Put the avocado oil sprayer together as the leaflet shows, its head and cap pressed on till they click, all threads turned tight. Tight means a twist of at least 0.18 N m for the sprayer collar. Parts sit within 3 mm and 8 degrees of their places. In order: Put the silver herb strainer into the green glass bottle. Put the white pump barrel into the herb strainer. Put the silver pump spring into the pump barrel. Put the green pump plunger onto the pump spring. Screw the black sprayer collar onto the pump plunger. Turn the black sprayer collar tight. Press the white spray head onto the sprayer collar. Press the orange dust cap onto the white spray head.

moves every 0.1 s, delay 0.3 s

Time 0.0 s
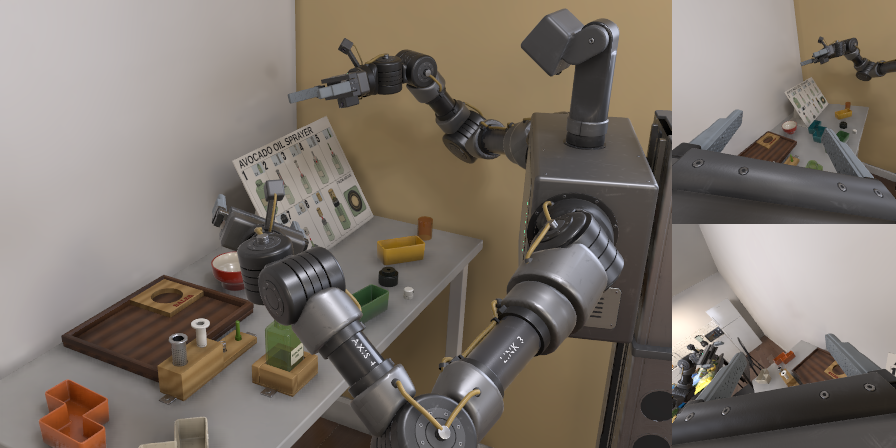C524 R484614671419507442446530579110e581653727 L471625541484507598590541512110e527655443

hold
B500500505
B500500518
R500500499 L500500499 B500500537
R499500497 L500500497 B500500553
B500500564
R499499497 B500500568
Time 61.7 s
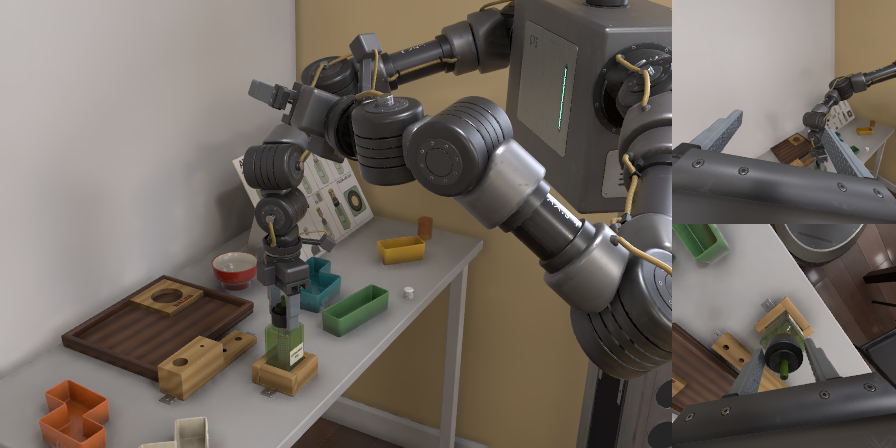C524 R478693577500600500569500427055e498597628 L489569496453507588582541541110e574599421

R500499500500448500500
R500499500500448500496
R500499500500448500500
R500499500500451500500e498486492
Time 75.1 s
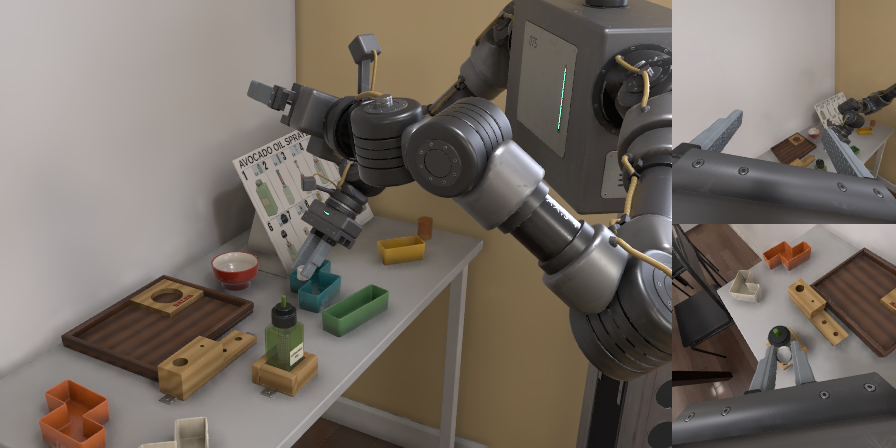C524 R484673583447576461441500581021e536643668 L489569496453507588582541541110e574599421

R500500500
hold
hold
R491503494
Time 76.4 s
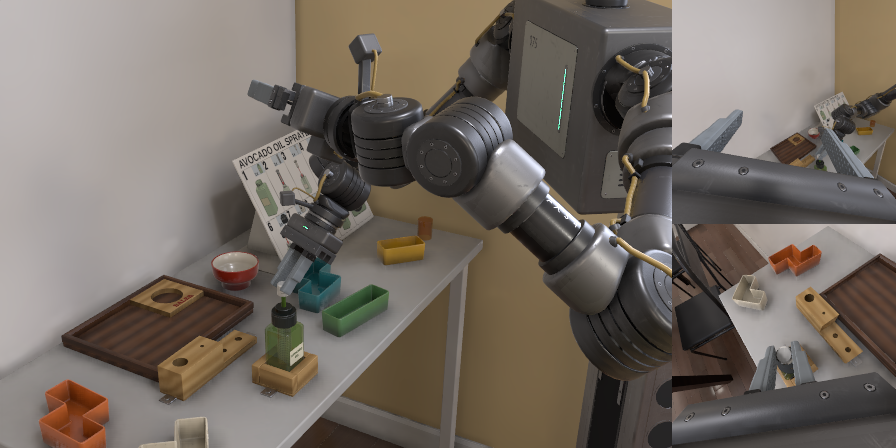C524 R476677576448576461440500580021e535645662 L489569496453507588582541541110e574599421

R501515501
R501517501
R500514501
hold
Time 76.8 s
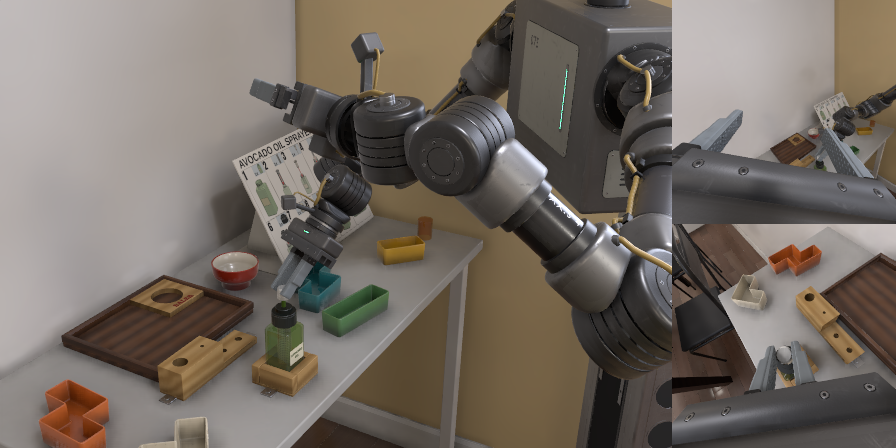C524 R476679576447575460440500580021e537645664 L490568496453507588582541541110e574599421

R500515501
hold
hold
R500506501
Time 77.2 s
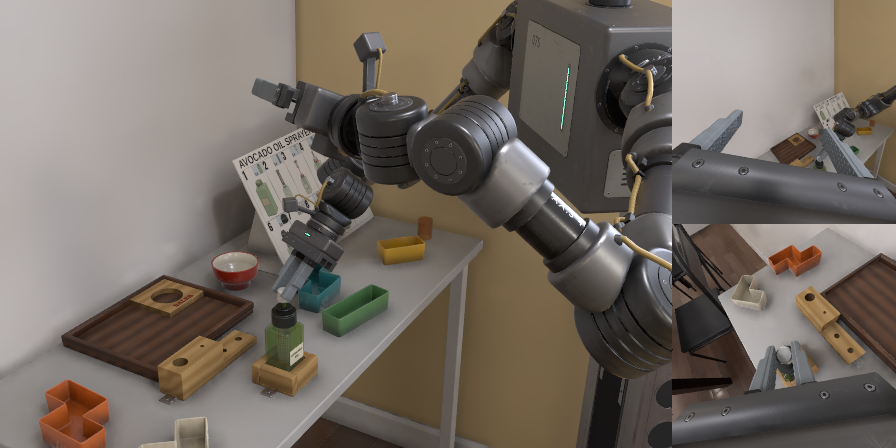C524 R476679576446574460440500580021e537646664 L490568496453507588581541541110e574599421

R500499501
R499494501
R499491501
R501492500
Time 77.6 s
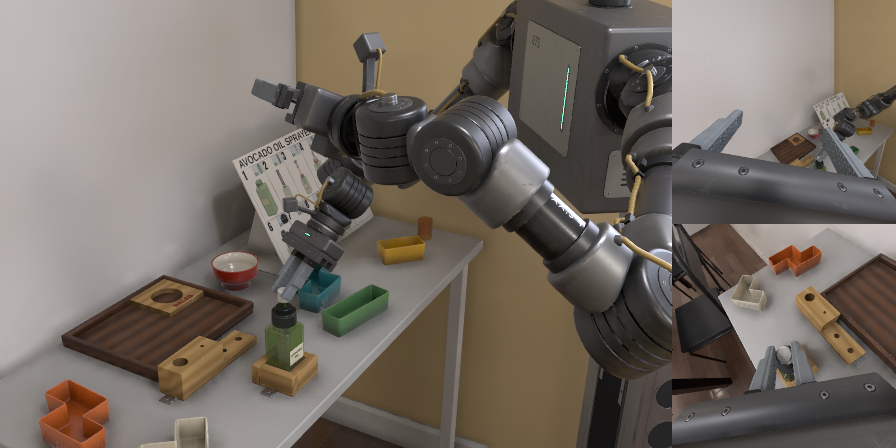C524 R477679576446574460440500580021e536645664 L490568496453507588582541541110e574599421

hold
hold
hold
hold
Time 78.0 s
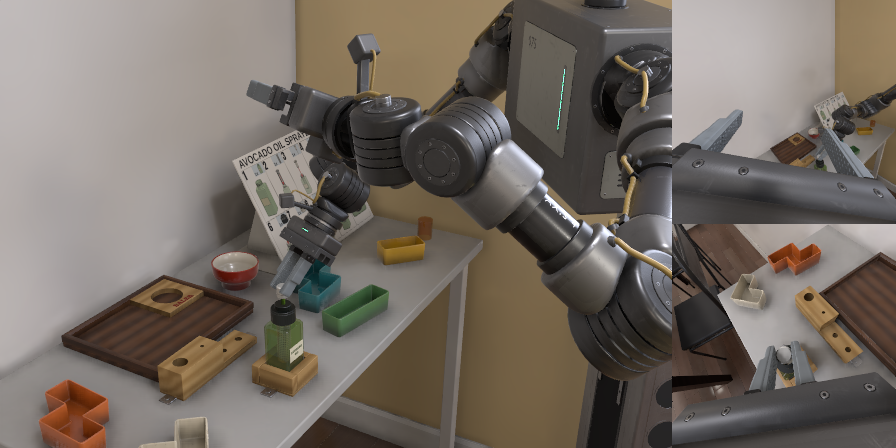C524 R476677576448576461440500580021e534644662 L489568496453507588582541541110e574599421

R500504500
R500507500500500500515
R501506501e507504501
Re505503500
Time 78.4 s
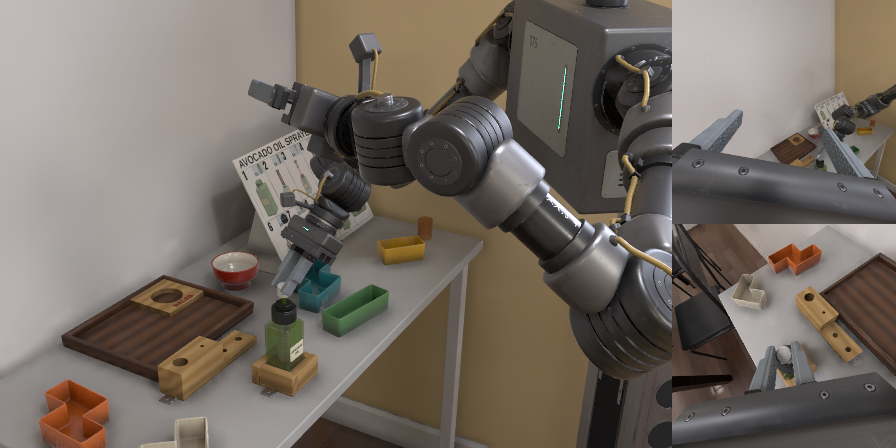C524 R476677576448576461440500580021e534644662 L489569496453507588582541541110e574599421

hold
hold
hold
hold
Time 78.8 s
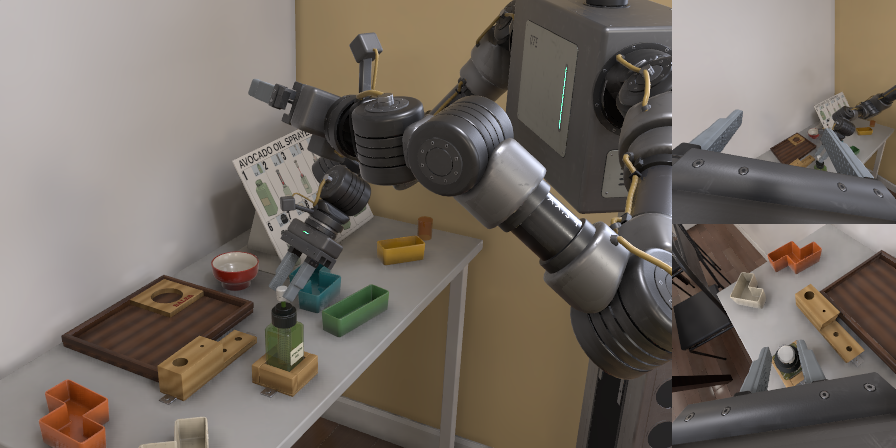C524 R476679576448576461440500580036e536646663 L489568496453507588582541541110e574599421

R499489500500501500500
R497478502500502500500
R489475510500507500500
R481481520500512500503
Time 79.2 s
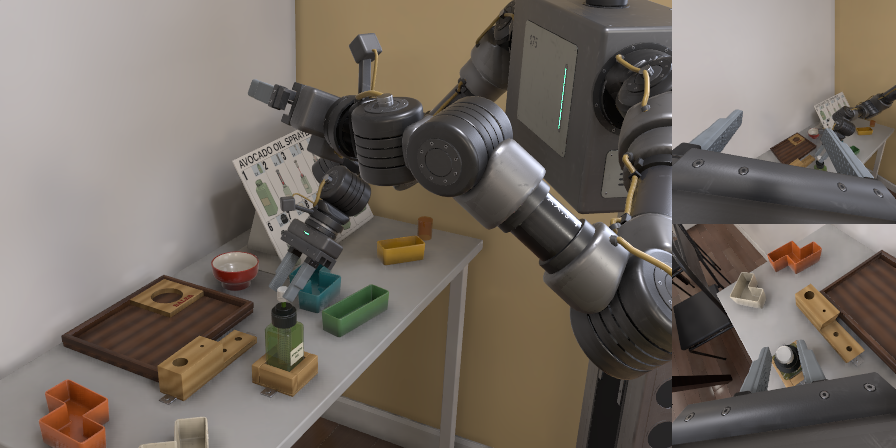C524 R476679576448576461440500580036e536645662 L489569496453507588582541541110e574599421

R473489532500516500500
R471495541499519500505
R474501548499520500500
R478504551499520500503e508499518
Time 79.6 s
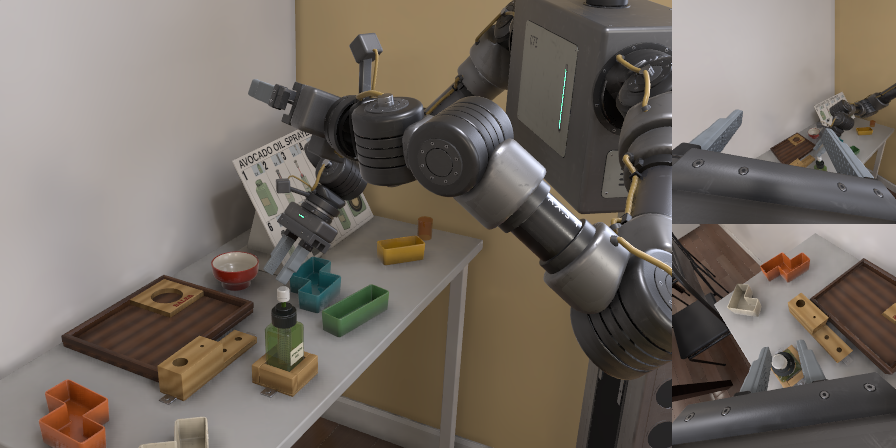C524 R471670581443575467450500586036e531642661 L489569496453507588582541541110e574599421

R484506553500520500500e511501519
R490507553500520500500
R496509553500520500500
R500510553499521500504
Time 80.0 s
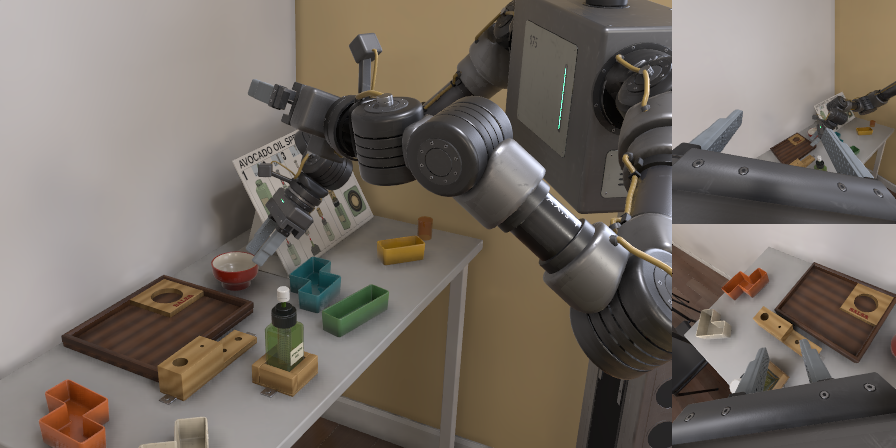C524 R461671601437575482475502597044e533641669 L489569496453507588582541541110e574599421

R505511554499521500500
R508511553500520499500
R513512552500520499500
R516512550500520499504
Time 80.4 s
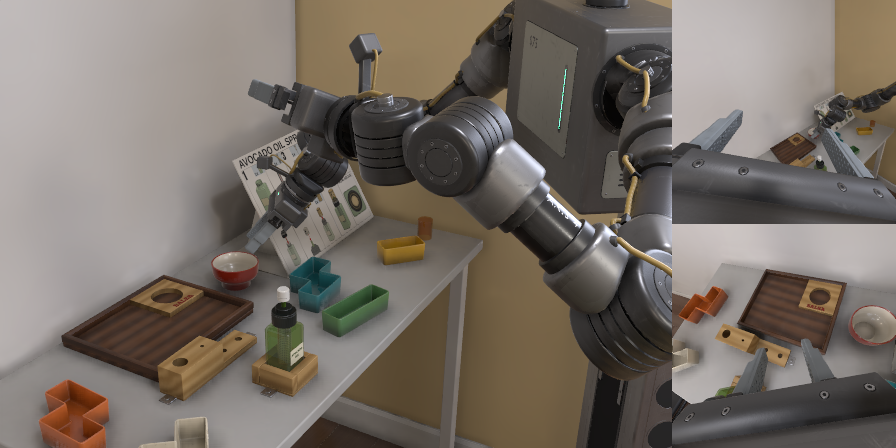C524 R459674622434575500503503600048e540641678 L489569496453507588582541541110e574599421

R519512550501520500500
R521511548501520500500
R524512547501521499500
R526512545500521499504
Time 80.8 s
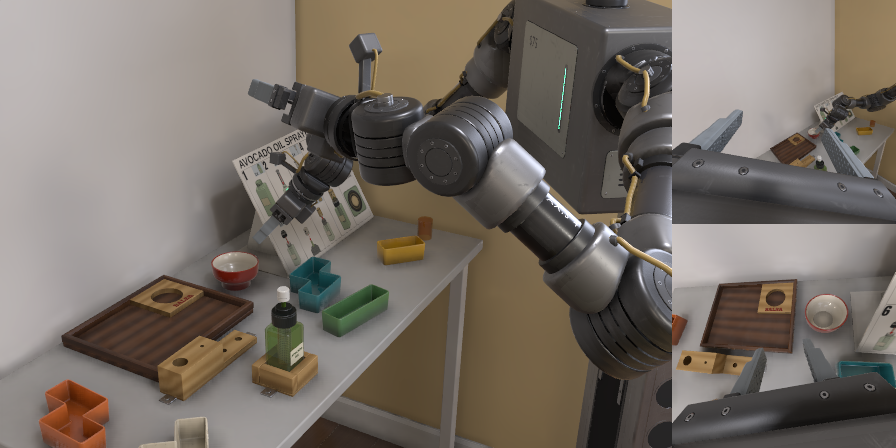C524 R464679643438576518531503595052e549643683 L489569496453507588582541541110e574599421

R529512545501521499500
R529511543501520500500e531506507
R531512542501520500500e530503508
R533512542501520500503e529502508
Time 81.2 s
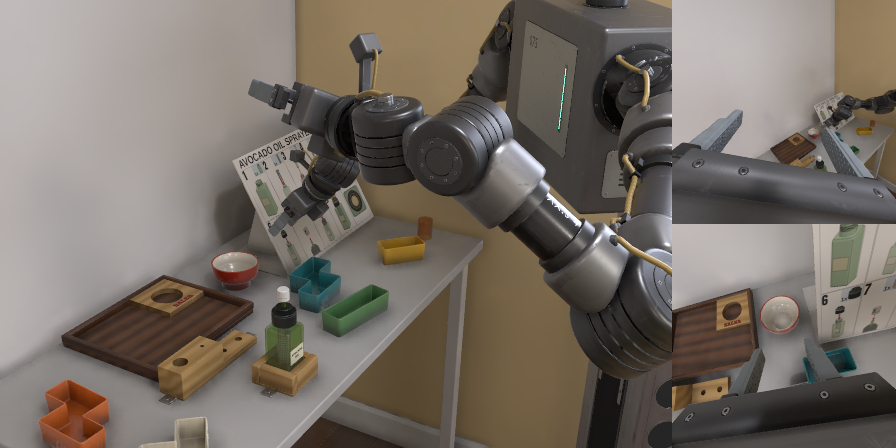C524 R474684662446577535557502582056e561649683 L489569496453507588582541541110e574599421

R535511541501520499500e529503505
R536511539501520499500e529503504
R538511538501520500500e528502504
R539511537501521500500e527501504
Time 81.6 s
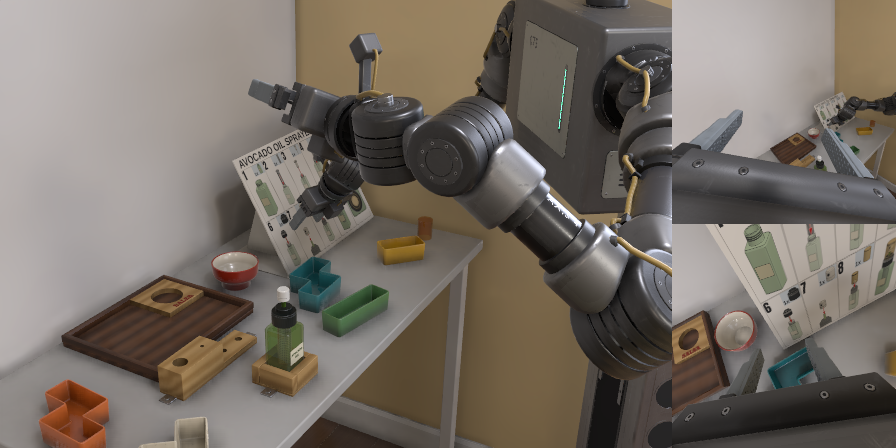C524 R487689679458576549577501564059e573650687 L489568496453507588582541541110e574599421

R539511536501521500500e527500503
R540511535500520500500
R542511535500520500500
R543510533501520500500
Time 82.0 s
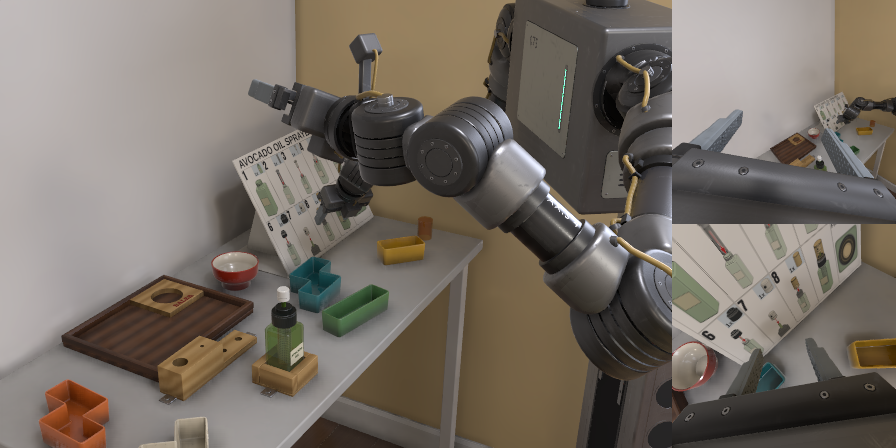C524 R502693695474576559592501539059e584650688 L489568496453507588582541541110e574599421

R544510532501520500500
R544510531501520500500
R545511530500520500500
R546511529500520499500
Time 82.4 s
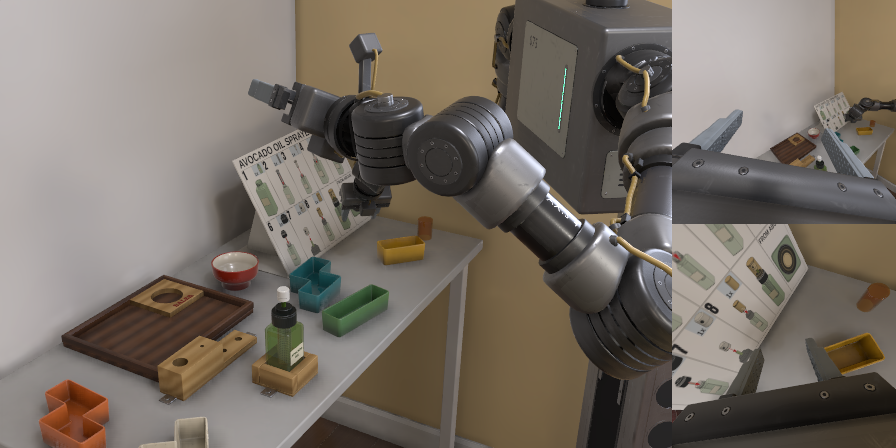C524 R516697707489576564599501516059e593650689 L489568496453507588582541541110e574599421

R547510527500520499500
R545509525501520500500
R541509522501518500500
R534507517501514499500
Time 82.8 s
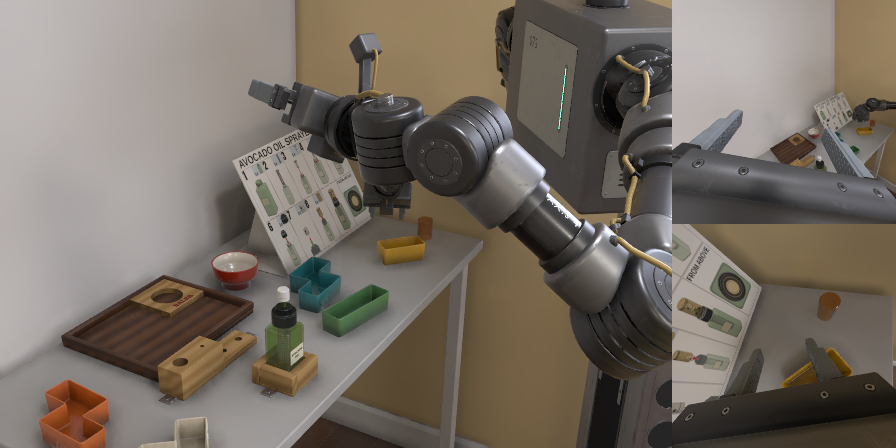C524 R537702721510576564599500484059e605650687 L489568496453507588582541541110e574599421

R524505511500509499500
R513502506500505500500
R506501503500503500500
hold
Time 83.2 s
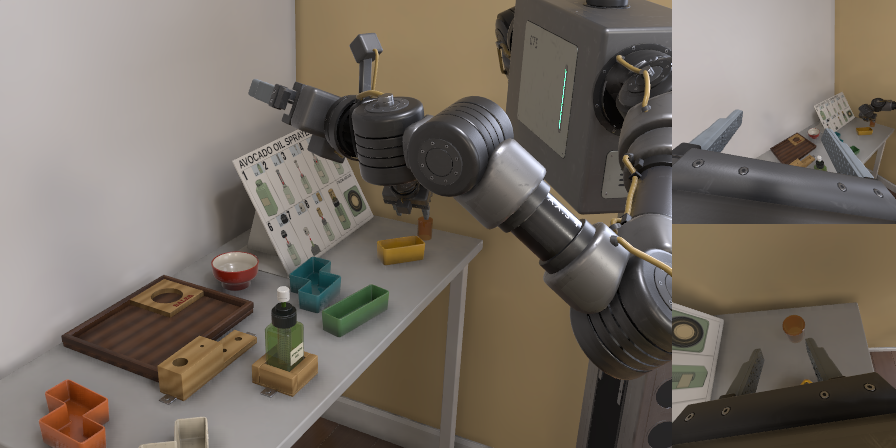C524 R552705729525576561593500462059e611649686 L489568496453507588582541541110e574599421

hold
hold
R503510507500500500497
R507520513500500500490
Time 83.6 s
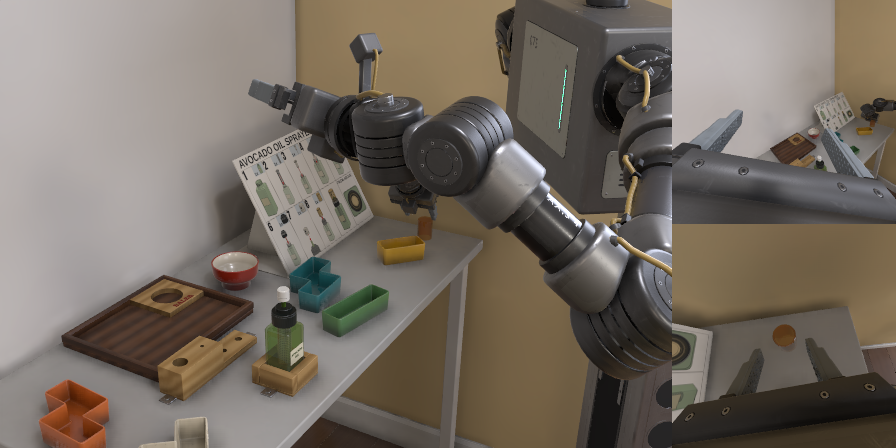C524 R555706730527576560591500459059e612649686 L489569496453507588582541541110e574599421

R510525518
R509523518500499500488
R506517514
R504510508
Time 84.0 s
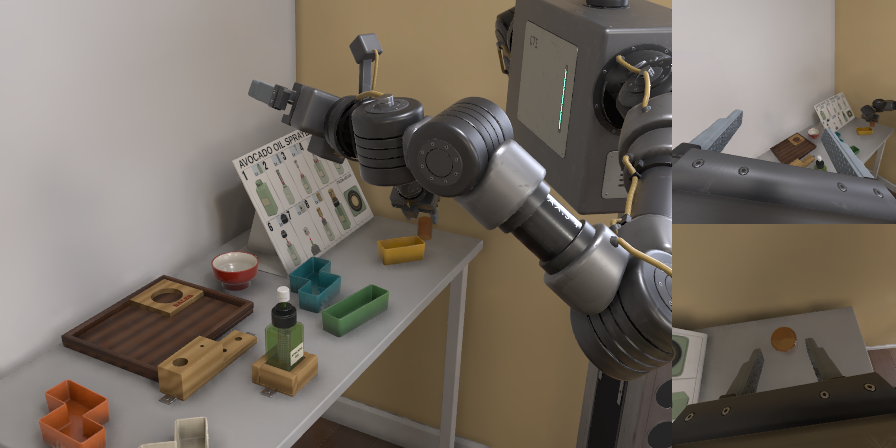C524 R557711734527575560591500459052e612647689 L489569496453507588582541541110e574599421

R502504503
hold
hold
hold
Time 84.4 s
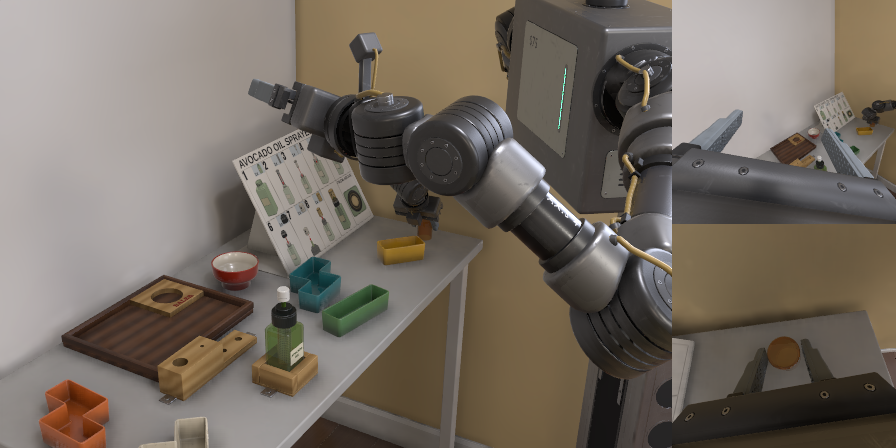C524 R559717739527575560591500459047e611642696 L489569496453507588582541541110e574599421

R500501500500500500460
R500500500500500500460
R500500500500500500460
R500500500500500500462
hold
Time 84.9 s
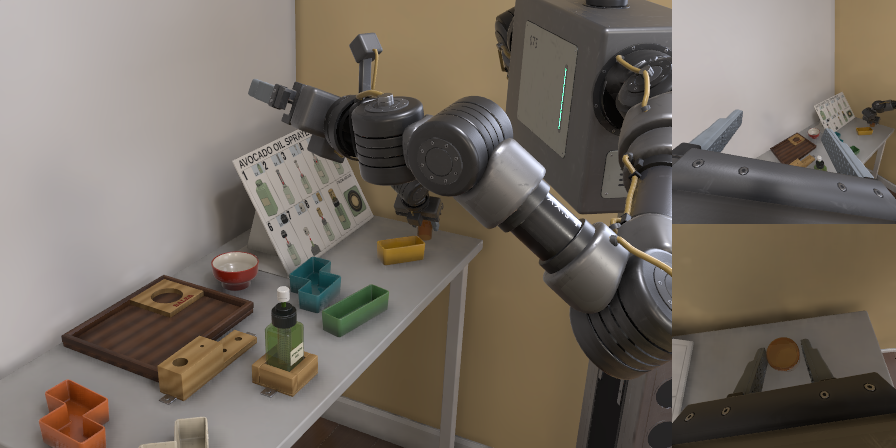C524 R559717739527575560591500459044e611642696 L489568496453507588582541541110e574599421

hold
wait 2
R499485499500499500500
R497470497500497500500
R491457492500493500500
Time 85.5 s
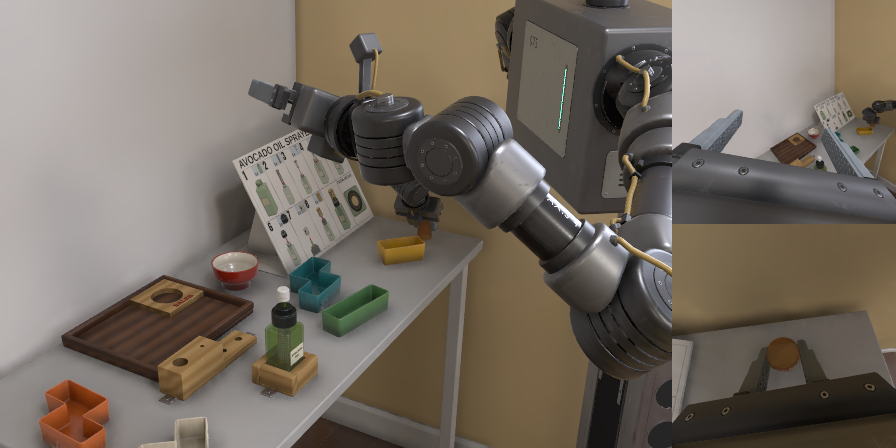C524 R559717739527575560591500459038e611642696 L489569496453507588582541541110e574599421

R484453486500489500500
R473458478500486500500
R464468470500483500500
R457479465500481500500
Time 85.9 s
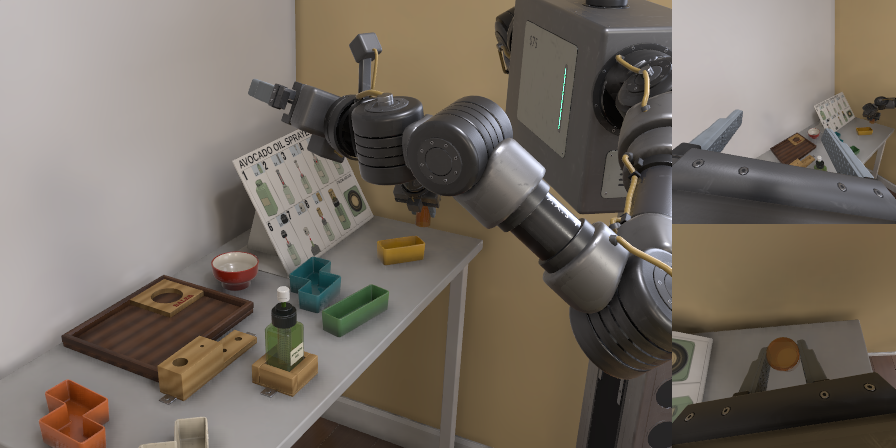C524 R556702736521576562595500468038e615646689 L489568496453507588582541541110e574599421

R455486462500480500500
R455490461500480500500
R455490460499480500500
R454490460499480500500
